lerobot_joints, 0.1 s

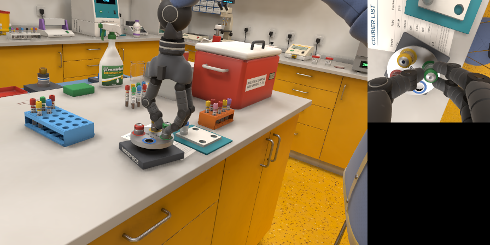R joints 125 19 -117 121 -62 22 12, 607 -1 93, -1 0 -100, -100 4 1, 12, tips 0 -18 176, 15 17 178, -15 17 177. Torso joints 617. Base. Camera 298 658 380, 34 -87 -36, -91 -40 10
{"j1.pos": 125.5, "j2.pos": 19.3, "j3.pos": -116.6, "j4.pos": 121.0, "j5.pos": -61.5, "j6.pos": 22.0, "j7.pos": 11.6, "grip.pos": 8, "thumb_x.pos": 0.0, "thumb_y.pos": -17.9, "thumb_z.pos": 176.1, "index_x.pos": 15.2, "index_y.pos": 16.6, "index_z.pos": 177.8, "middle_x.pos": -15.2, "middle_y.pos": 16.9, "middle_z.pos": 177.3, "t1.pos": 617.5, "forward.pos": 0.0, "left.pos": 0.0, "turn_left.pos": 0.0}

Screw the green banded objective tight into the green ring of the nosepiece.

{"j1.pos": 124.3, "j2.pos": 19.7, "j3.pos": -115.0, "j4.pos": 121.2, "j5.pos": -63.3, "j6.pos": 21.3, "j7.pos": 35.6, "grip.pos": 0, "thumb_x.pos": 0.0, "thumb_y.pos": -4.3, "thumb_z.pos": 170.8, "index_x.pos": 15.2, "index_y.pos": 4.7, "index_z.pos": 173.2, "middle_x.pos": -15.2, "middle_y.pos": 8.5, "middle_z.pos": 174.4, "t1.pos": 618.6, "forward.pos": 0.0, "left.pos": 0.0, "turn_left.pos": 0.0}
